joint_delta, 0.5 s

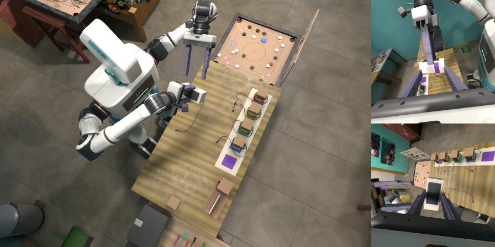R joints 135 17 -92 80 -33 69 58, 381 113 437, 0 66 -75, 17 -74 -65, 48. L joints 122 69 -61 108 -48 86 -19, 351 186 467, 37 -70 -61, -93 -28 -24, 73. Torso joints 333. Base. Camera 719 -214 1416, -26 20 -95, 77 64 -7

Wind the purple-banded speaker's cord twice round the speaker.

R587488374502631460989490 L501505502510496494506500 B500500500
